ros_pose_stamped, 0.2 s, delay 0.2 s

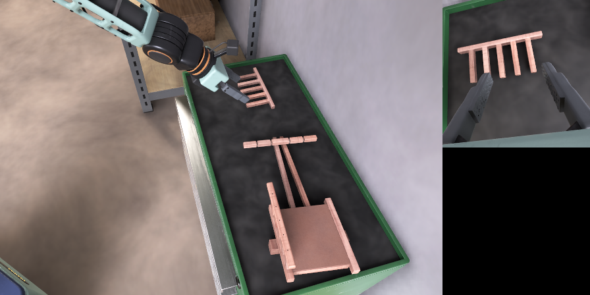R 719 -303 42, 49 -49 -72, -71 -71 0, 64. Camera 202 -554 584, 51 30 -81, 51 -86 -1
pose: {position: {x: 0.7188, y: -0.3026, z: 0.0416}, orientation: {x: 0.858, y: -0.356, z: 0.342, w: 0.143}}
gripper: {position: 0.0640}

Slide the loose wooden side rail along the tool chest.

pose: {position: {x: 0.7273, y: -0.3085, z: 0.0141}, orientation: {x: 0.859, y: -0.355, z: 0.340, w: 0.143}}
